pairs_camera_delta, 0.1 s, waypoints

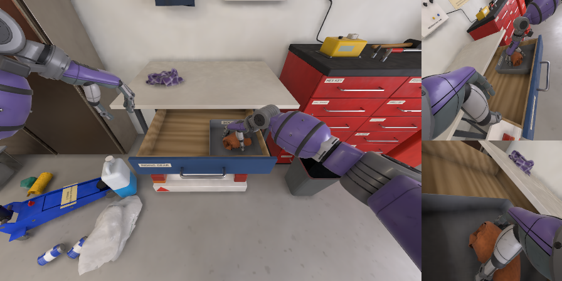R 104 6 654, 0 69 72, -64 -55 53, 96, tips 15 -13 123, 21 105 124, 4 106 125, -12 107 122. L -259 -82 399, 0 70 72, -71 51 -49, 38, tips 15 -20 124, 21 -74 125, 4 -73 126, -12 -74 122. Base. Head 0 46. Camera 498, 0 -70 -72

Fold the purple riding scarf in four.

R: position x=+0 y=-33 z=-34 thumb thumb_x=+0 thumb_y=-1 thumb_z=+0 index index_x=+0 index_y=+1 index_z=+0 middle middle_x=+0 middle_y=+0 middle_z=+0 ring ring_x=+0 ring_y=-1 ring_z=+0 | L: position x=+1 y=+0 z=+0 grip=+1 thumb thumb_x=+0 thumb_y=+0 thumb_z=+0 index index_x=+0 index_y=+0 index_z=+0 ring ring_x=+0 ring_y=+0 ring_z=+0 | base forward=+0 left=+0 turn_left=+0.0 | head pan=+0.9 tilt=-0.1
